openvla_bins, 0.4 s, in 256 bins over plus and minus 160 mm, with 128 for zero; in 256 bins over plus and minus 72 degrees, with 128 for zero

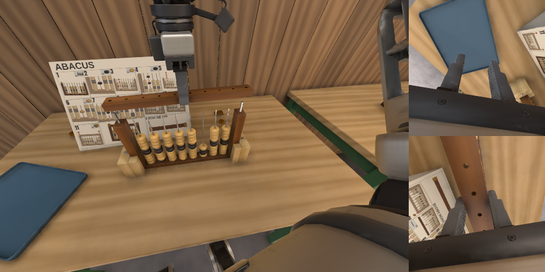R -49 -96 316, 0 72 70, 19 68 -70, 33. L -529 -41 250, 0 72 69, 65 -52 55, 36. Base. Head -23 44. Camera 396, 0 -72 -70

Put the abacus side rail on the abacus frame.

124 134 131 128 130 130 54 128 128 128 128 128 128 84 128 128 128 128 128
